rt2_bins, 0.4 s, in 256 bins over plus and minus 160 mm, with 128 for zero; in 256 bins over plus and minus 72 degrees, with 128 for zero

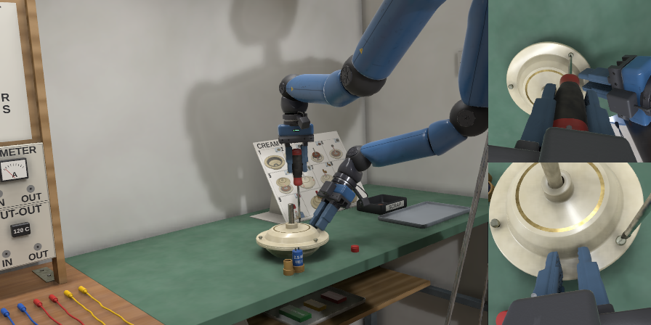R 506 -111 64, 34 58 -74, 86 -51 0, 19. L 567 -121 218, 1 0 -100, -85 -53 0, 30. Base. Camera -80 1169 438, 53 -84 -14, -85 -53 -6

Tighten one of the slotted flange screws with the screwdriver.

0 128 128 128 128 128 128 202 127 127 126 128 128 215 254 128 128 128
